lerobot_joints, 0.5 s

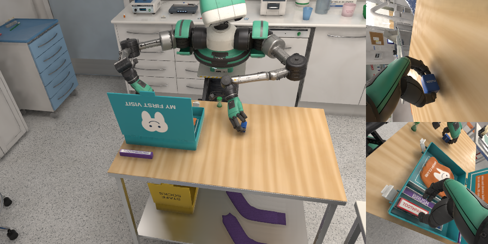R joints 95 68 -70 90 110 -90 -63, 516 -323 908, 0 -18 -98, 5 98 -18, 34, tips 15 23 124, 24 71 125, 7 72 126, -10 40 66, -21 39 60. L joints 98 37 -97 116 35 -103 59, 526 155 826, 5 60 -80, -100 9 1, 41, tips 15 -19 124, 24 -74 125, 7 -75 125, -10 -41 58, -21 -40 53. Torso joints 157. Base. Camera 1669 159 1739, -76 -20 -62, -20 98 -6
{"right_j1.pos": 94.8, "right_j2.pos": 67.6, "right_j3.pos": -69.5, "right_j4.pos": 89.9, "right_j5.pos": 110.3, "right_j6.pos": -90.0, "right_j7.pos": -63.2, "right_grip.pos": 35, "right_thumb_x.pos": 15.0, "right_thumb_y.pos": 22.7, "right_thumb_z.pos": 124.3, "right_index_x.pos": 23.7, "right_index_y.pos": 71.5, "right_index_z.pos": 125.2, "right_middle_x.pos": 6.7, "right_middle_y.pos": 71.9, "right_middle_z.pos": 125.6, "right_ring_x.pos": -9.8, "right_ring_y.pos": 40.1, "right_ring_z.pos": 66.0, "right_little_x.pos": -21.4, "right_little_y.pos": 39.5, "right_little_z.pos": 59.6, "left_j1.pos": 98.4, "left_j2.pos": 37.4, "left_j3.pos": -96.9, "left_j4.pos": 116.5, "left_j5.pos": 35.3, "left_j6.pos": -102.8, "left_j7.pos": 59.5, "left_grip.pos": 43, "left_thumb_x.pos": 15.0, "left_thumb_y.pos": -18.6, "left_thumb_z.pos": 124.3, "left_index_x.pos": 23.9, "left_index_y.pos": -74.5, "left_index_z.pos": 125.2, "left_middle_x.pos": 6.7, "left_middle_y.pos": -74.7, "left_middle_z.pos": 125.2, "left_ring_x.pos": -9.7, "left_ring_y.pos": -41.0, "left_ring_z.pos": 57.9, "left_little_x.pos": -21.3, "left_little_y.pos": -40.1, "left_little_z.pos": 52.6, "t1.pos": 156.8, "forward.pos": 0.0, "left.pos": 0.0, "turn_left.pos": 0.0}

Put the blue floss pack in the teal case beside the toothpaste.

{"right_j1.pos": 94.9, "right_j2.pos": 67.6, "right_j3.pos": -69.4, "right_j4.pos": 90.0, "right_j5.pos": 110.3, "right_j6.pos": -90.1, "right_j7.pos": -63.2, "right_grip.pos": 35, "right_thumb_x.pos": 15.2, "right_thumb_y.pos": 23.0, "right_thumb_z.pos": 124.3, "right_index_x.pos": 23.7, "right_index_y.pos": 71.5, "right_index_z.pos": 125.1, "right_middle_x.pos": 6.7, "right_middle_y.pos": 71.9, "right_middle_z.pos": 125.7, "right_ring_x.pos": -9.8, "right_ring_y.pos": 40.1, "right_ring_z.pos": 66.0, "right_little_x.pos": -20.8, "right_little_y.pos": 39.6, "right_little_z.pos": 59.0, "left_j1.pos": 96.0, "left_j2.pos": 50.8, "left_j3.pos": -88.4, "left_j4.pos": 121.6, "left_j5.pos": 43.9, "left_j6.pos": -87.2, "left_j7.pos": 61.7, "left_grip.pos": 27, "left_thumb_x.pos": 16.1, "left_thumb_y.pos": -35.6, "left_thumb_z.pos": 121.0, "left_index_x.pos": 22.9, "left_index_y.pos": -65.4, "left_index_z.pos": 123.4, "left_middle_x.pos": 6.5, "left_middle_y.pos": -66.6, "left_middle_z.pos": 123.2, "left_ring_x.pos": -10.7, "left_ring_y.pos": -42.5, "left_ring_z.pos": 56.1, "left_little_x.pos": -21.1, "left_little_y.pos": -41.0, "left_little_z.pos": 51.2, "t1.pos": 156.2, "forward.pos": 0.0, "left.pos": 0.0, "turn_left.pos": 0.0}
